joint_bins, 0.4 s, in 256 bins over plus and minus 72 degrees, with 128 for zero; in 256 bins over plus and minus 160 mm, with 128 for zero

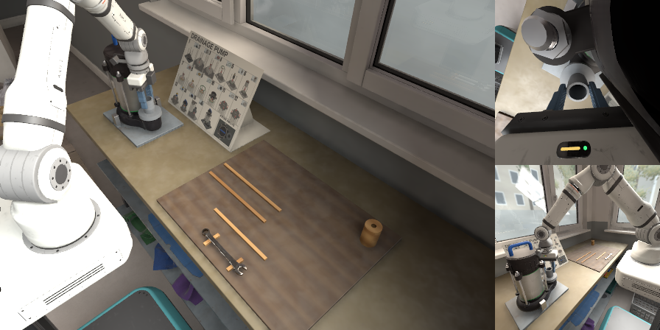R joints -42 42 96 0 41 -86, 488 380 129, 0 1 -100, 80 60 1, 44. Torso joints 563. Base. Camera 45 -650 809, 49 55 -68, 74 -67 -1

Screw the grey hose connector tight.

128 128 128 128 128 198 82 128 128 128 128
